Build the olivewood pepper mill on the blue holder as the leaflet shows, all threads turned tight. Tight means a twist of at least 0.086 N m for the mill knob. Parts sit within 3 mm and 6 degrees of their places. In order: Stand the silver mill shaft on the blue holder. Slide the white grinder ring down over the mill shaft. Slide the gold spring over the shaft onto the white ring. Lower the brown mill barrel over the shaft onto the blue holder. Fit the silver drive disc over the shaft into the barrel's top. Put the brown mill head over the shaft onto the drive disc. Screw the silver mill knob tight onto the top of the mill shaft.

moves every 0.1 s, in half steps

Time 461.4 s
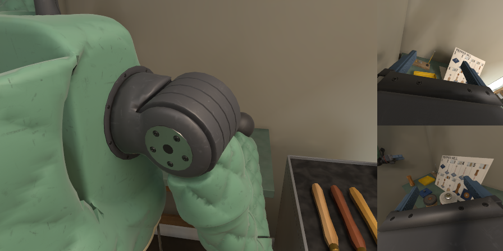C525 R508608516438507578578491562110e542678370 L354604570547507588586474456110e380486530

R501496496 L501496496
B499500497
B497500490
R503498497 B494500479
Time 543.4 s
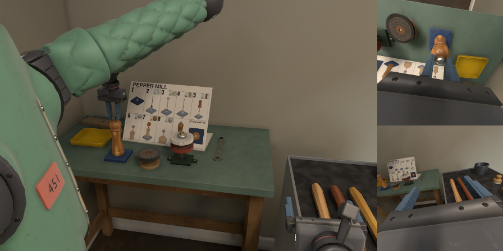C525 R570608384521507597597491479110e479677264 L421633554500600500402500518027e510511495

L497496497501396498500e508514496
L497496497501436498500
hold
L498498496500496500500
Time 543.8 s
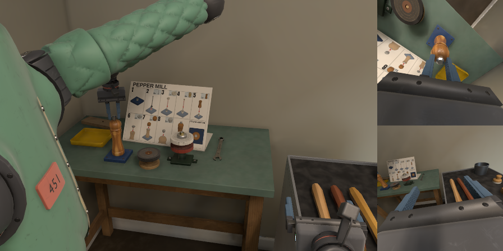C525 R570608384521507597597491479110e479677264 L421633554500600500402500480027e510513495

L500498497500500500482
hold
hold
hold
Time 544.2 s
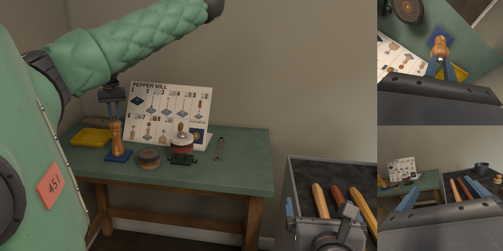C525 R570608384521507597597491479110e479677264 L421633554500600500402500479018e511513495

L497496497500508500500
L497496497500546500500
L497496497500588500500
L498496496500608500500e496488499
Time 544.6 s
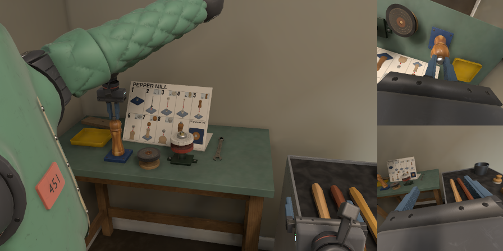C525 R570608384521507597597491479110e479677264 L421633554500600500403500524018e510512496

L498496496500612500500
L498496499500612500500
L498496499500612500500
L498496499500612500500
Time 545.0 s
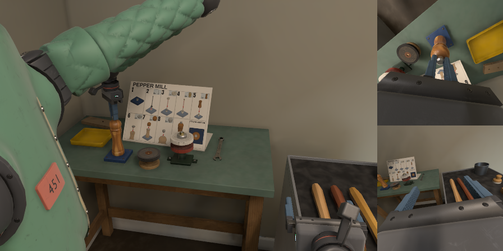C525 R570608384521507597597491479110e479678264 L421633554500600500443500582018e507508496

L498496496502614501500e493484499
L498496496502612501500
L498496499500610500500
L498496499500612500500
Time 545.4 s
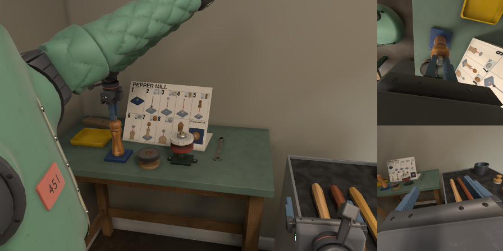C525 R570608383521507597597491479110e479678264 L421633554500600500534500594018e505504497

L498496499500610500500
L498496496500610500500e485478503
L498496496501612498500
L498496496501610498500
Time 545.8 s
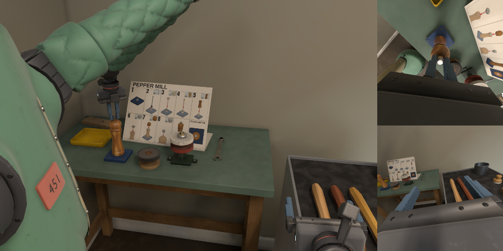C525 R570608384521507597597491479110e479678264 L421633553500600500593500538018e500498498

L498496499500610500500
L498496499500612500500
L498496499500610500500
L498496499501612498500
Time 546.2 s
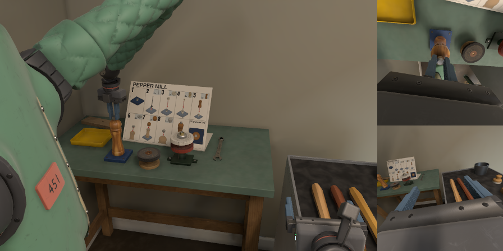C525 R570608384521507597597491479110e479678264 L421633554500600500590500456018e495492499

L498496496501610498500
L498496496500610500500e462466508
L498496499500612500500
L498496499500610500500
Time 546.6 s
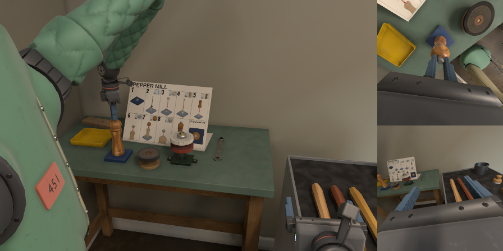C525 R570608384521507597597491479110e479677264 L421633554500600500538500408018e485483501

L498496496500604500500
L500496497500566500500
hold
hold
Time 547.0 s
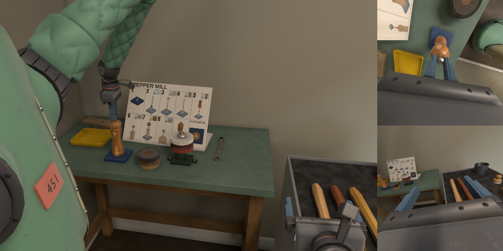C525 R570608384521507597597491479110e479677264 L421633554500600500489500401018e478478502

hold
L498496496501500498510
L497496497501500498509
hold
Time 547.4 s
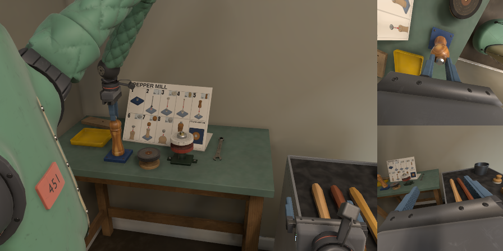C525 R570608384521507597597491479110e479677264 L421633554500600500489500401027e477477503

hold
L498496496500476500500
L498496496500430500500
L500496497500400500500
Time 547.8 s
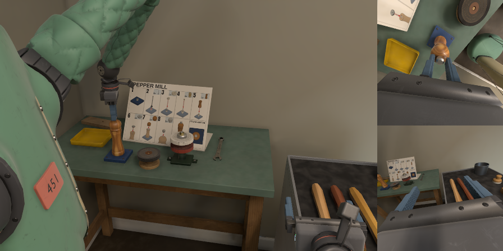C525 R570608383522507597597491479110e479677264 L421633553500600500522500403027e481480502

L500498497500390500500
L498498499500386500500
L497496497501386498500
L497496497501390498500
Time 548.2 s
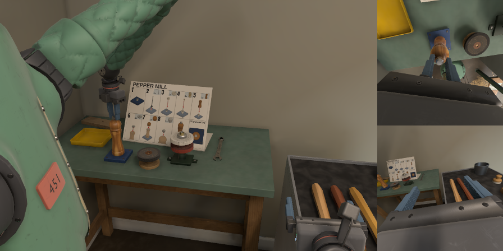C525 R570608384521507597597492479110e479677264 L421633554500600500588500452027e492489500

L497496497500390500500
L497496497500390500500
L497496497500390500500
L498498496500390500500
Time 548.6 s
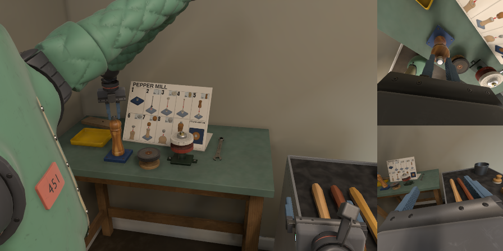C525 R570608384521507597597491479110e479677264 L420633554500600500594500533027e499497499

L498498499500388500500
L498496499500388500500
L497496497500388500500e522526492
L498496496500388500500
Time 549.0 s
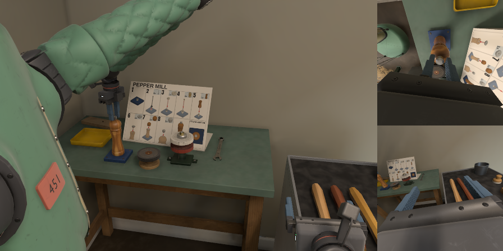C525 R570608384521507597597492479110e479678264 L421633554500600500539500592027e504503497

L498496496501388498500
L498496499501388498500
L498498499500388500500
L498498499500390500500e515520494
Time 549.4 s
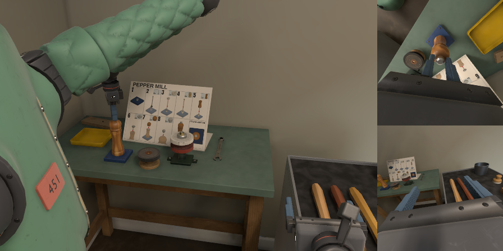C525 R570608384521507597597491479110e479678264 L421633554500600500457500590027e507508496

L497496497500390500500
L497496497500390500500
L498496496500390500500
L500496497500388500500
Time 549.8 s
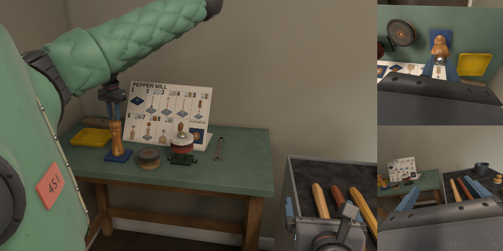C525 R570608384521507597597491479110e479677264 L421633554500600500404500529027e510511496

L497496497500388500500e512518495
L497498497501414498500
L497498497501460498500
hold
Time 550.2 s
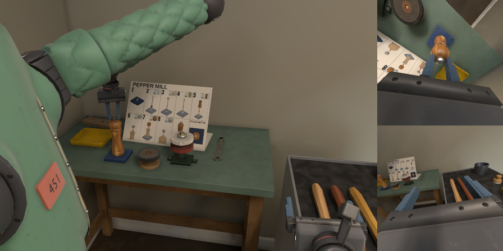C525 R570608384521507597597491479110e479677264 L421633554500600500402500480027e510513495

hold
L500496497500500500482
hold
hold
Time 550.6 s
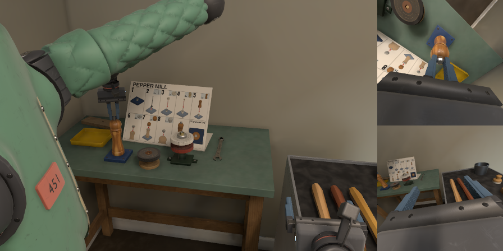C525 R570608384521507597597491479110e479677264 L421633554500600500402500479018e511513495

hold
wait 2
L497496497500526500500
L497496497500570500500
L498496499500600500500
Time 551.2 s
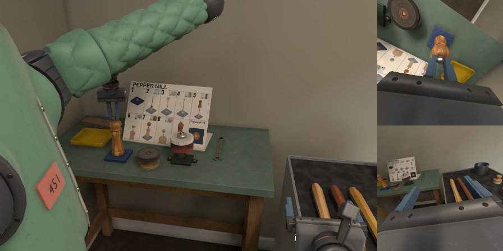C525 R570608384521507597597491479110e479677264 L421633554500600500400500504018e510513496

L500496497500608500500e500490497
L498496496500612500500
L497496497500610500500
L497496497500612500500
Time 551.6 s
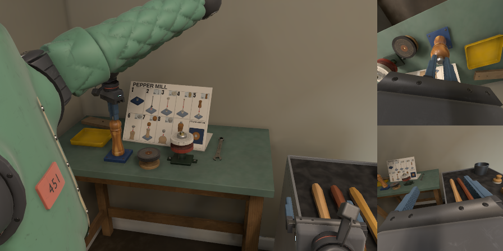C525 R570608384521507597597491479110e479677264 L421633554500600500427500568018e508510496

L498496499502614501500e493484499
L498496499502612501500
L500496497500610500500
L498496496500610500500
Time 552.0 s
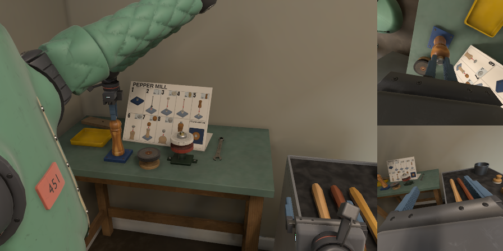C525 R570608384521507597597491479110e479677264 L421633554500600500513500599018e506505497

L497496497500612500500
L497496497500610500500
L500496497500612500500e485478503
L500496497500612500500
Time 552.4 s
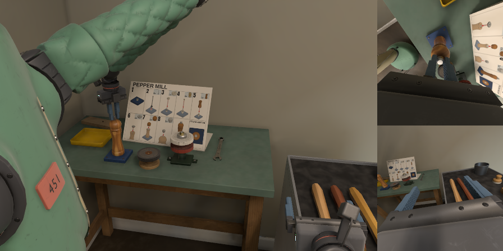C525 R570608384521507597597491479110e479677264 L421633554500600500582500557018e502500498

L498496496500612500500
L497496497501612498500
L498496499500612500500
L498496499500614500500
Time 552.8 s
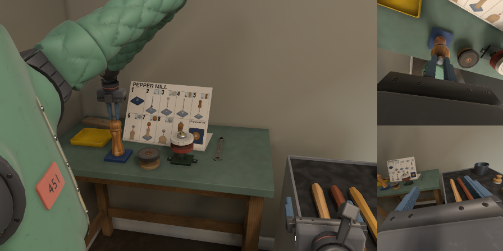C525 R570608384521507597597491479110e479677264 L421633554500600500599500488018e497494499

L500496497500614500500
L498496496500610500500
L497496497500612500500e461464509
L497496497500610500500
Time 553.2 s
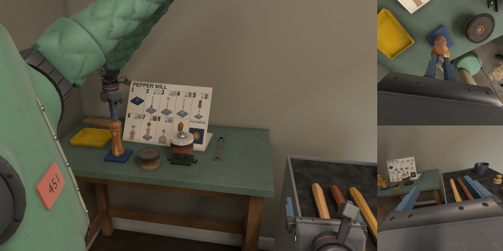C525 R570608384521507597597492479110e479677264 L421633554499600500547501412018e489486501

L498496499500610500500
L500496497500586500500
L500496497500544500500
hold
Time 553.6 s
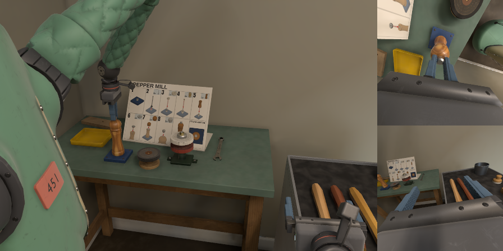C525 R570608384521507597597491479110e479677264 L421633554499600500491500400018e480480502

hold
hold
hold
hold
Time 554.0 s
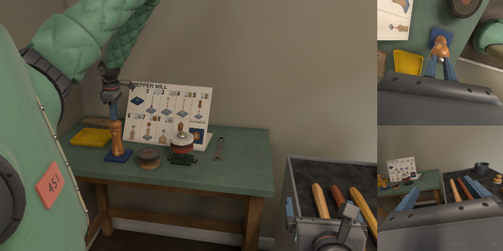C525 R570608384521507597597492479110e479677264 L421633554499600500489500401018e480480502

L495496496
hold
hold
hold
L497496497500500500510
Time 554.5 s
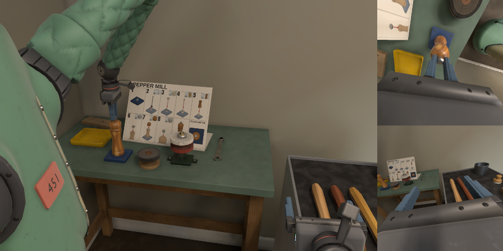C525 R570608384521507597597491479110e479677264 L420633554500600500489500401018e480479502

L497496497500500500509
hold
hold
L497496497500474500500
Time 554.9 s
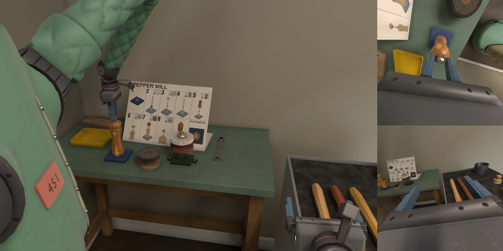C525 R570608384521507597597491479110e479677264 L420633554500600500489500401027e480479502

L500496497500430500500
L500496497501400498500
L500496497501390498500
L497496497500390500500
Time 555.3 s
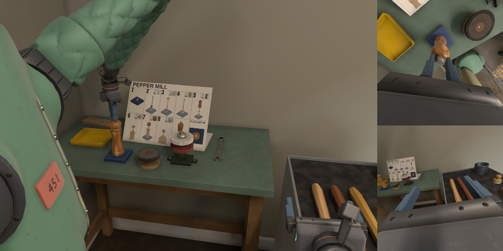C525 R570608384521507597597492479110e479677264 L421633553500600500560500420027e489486501

L497496497500388500500
L497496497501388498500
L497498497501388498500
L497498497500390500500
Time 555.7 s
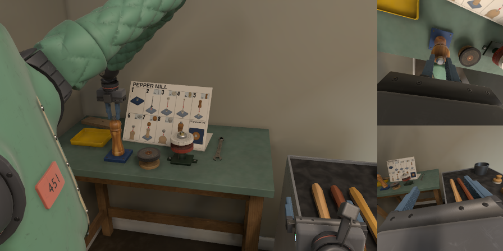C525 R570608384521507597597491479110e479677264 L420633553500600500598500481027e497494499

L497496497500388500500
L500496497500390500500
L500496497500388500500
L498498499500388500500
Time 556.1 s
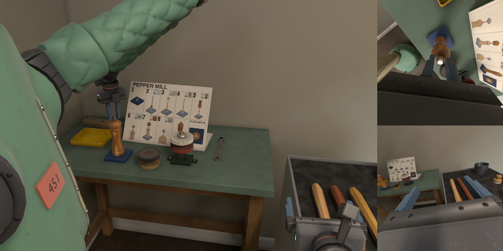C525 R570608384521507597597492479110e479677264 L420633553500600500573500568027e503501498

L497498497501388498500
L497496497501388498500e518524494
L497496497500388500500
L497496497500388500500
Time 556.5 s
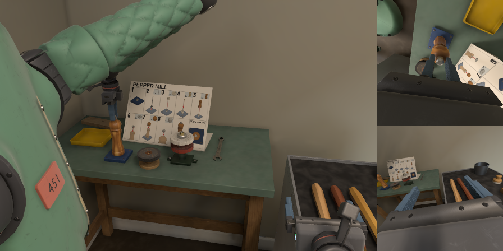C525 R570608384521507597597491479110e479677264 L420633554500600500498500600027e506506497

L500496497500390500500
L500496497500390500500e514518493
L498496499500390500500
L497496497501388498500
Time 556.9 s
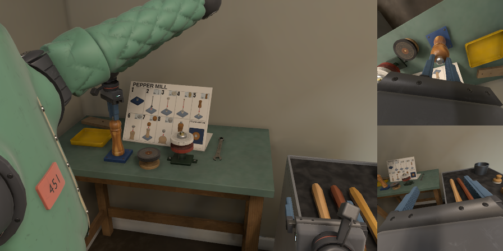C525 R570608384521507597597491479110e479677264 L420633554500600500425500566027e508510496

L497496497501386498500
L497498497500390500500
L498498499500388500500
L500496497501414498500e505510497
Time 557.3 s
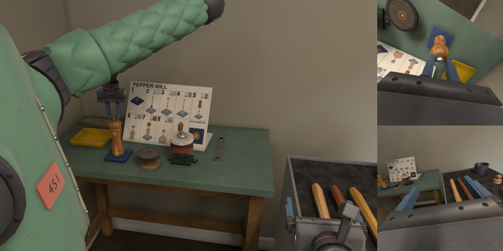C525 R570608384521507597597491479110e479677264 L420633554500600500401500490027e511514495

L498496496501456498500
hold
hold
L498496499500500500483
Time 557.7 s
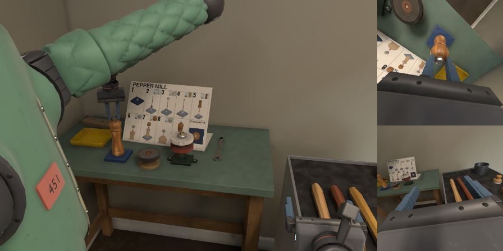C525 R570608384521507597597491479110e479678264 L420633553500600501402500479027e510513495

hold
hold
hold
L498498496500526500500
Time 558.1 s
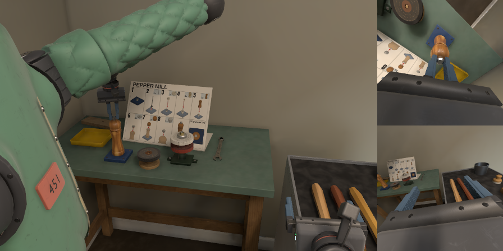C525 R570608384521507597597491479110e479678264 L420633554500600500402500482018e511513495

L498498496500570500500
L497498497500600500500
L498498499500610500500e497490500
L498498499500610500500
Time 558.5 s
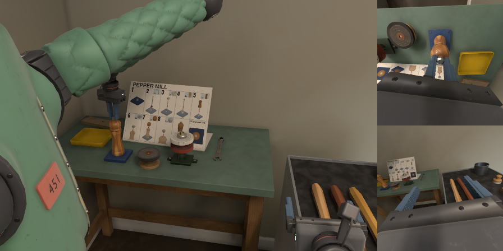C525 R570608383521507597597491479110e479677264 L420633554500600501415500553018e509511496

L497498497500610500500
L498498496500610500500
L500498497500612503500e497488497
L500498497500614503500
